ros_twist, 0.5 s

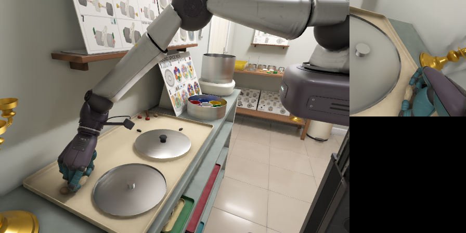R 601 334 0, 16 7 -99, -35 94 1, 23, tips 16 21 106, 17 73 107, 6 44 72, -10 40 64, -21 39 57. Base. Camera 199 620 400, 38 -84 -40, -90 -43 4

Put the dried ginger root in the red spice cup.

twist: {linear: {x: -0.012, y: -0.092, z: 0.037}, angular: {x: 0.00, y: 0.00, z: -0.05}}
gripper: {position: 0.019}
thumb: {thumb_x: 0.000, thumb_y: 0.001, thumb_z: -0.001}
index: {index_x: 0.000, index_y: -0.001, index_z: 0.000}
middle: {middle_x: 0.000, middle_y: 0.000, middle_z: -0.007}
ring: {ring_x: 0.000, ring_y: 0.002, ring_z: -0.007}
little: {little_x: -0.001, little_y: 0.003, little_z: -0.006}
cmd_vel: {linear: {x: 0.000, y: 0.000}, angular: {z: 0.000}}
